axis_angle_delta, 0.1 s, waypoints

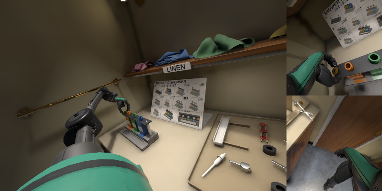R 447 -217 94, 0 0 -100, 100 1 0, 96, tips 15 -12 123, 21 106 124, 4 106 125, -13 107 122, -28 104 102. L 277 858 147, 1 0 -100, -89 -46 -1, 35, tips 15 -22 124, 24 -72 125, 7 -72 125, -10 -40 66, -21 -39 60. Base. Head 67 9. Camera 176 86 439, 32 91 -27, 88 -39 -27

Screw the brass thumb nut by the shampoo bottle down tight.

right position: 0.0 0.0 0.0; rotation: -0.04 0.05 -1.00 0.5
left position: -0.1 -0.1 1.3; rotation: -0.02 0.02 1.00 26.0; gripper: 3.5; thumb: 0.0 0.0 0.0; index: 0.0 0.0 0.0; middle: 0.0 0.1 0.0; ring: 0.0 0.0 0.0; little: 0.0 0.0 0.0
base: 0.0 0.0 0.1
head: -0.7 0.5
